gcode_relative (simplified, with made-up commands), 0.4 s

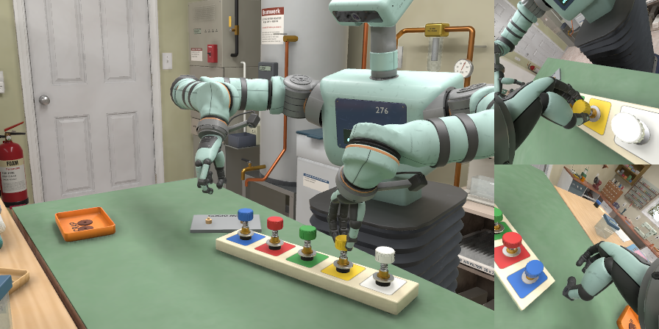R 536 -104 979, -6 17 -98, 96 29 0, 15, tips 14 20 91, 14 59 92, 5 37 62. L 499 171 942, 0 -1 -100, 54 84 -1, 21, tips 12 -23 104, 20 -56 105, 5 -57 105. Base. Camera 1191 575 1263, -72 -65 -23, -67 74 0

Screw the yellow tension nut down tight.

T1 G91 G1 X-0.5 Y-0.4 Z0.2 A0.0 B0.0 C0.0 S15.6
T2 G91 G1 X-0.5 Y-1.1 Z0.3 A-0.3 B0.1 C-2.9 S26.4
T2 M100 (thumb) 0.2 15.5 3.4
T2 M100 (index) -0.5 -8.4 1.3
T2 M100 (middle) 0.0 -9.6 2.3
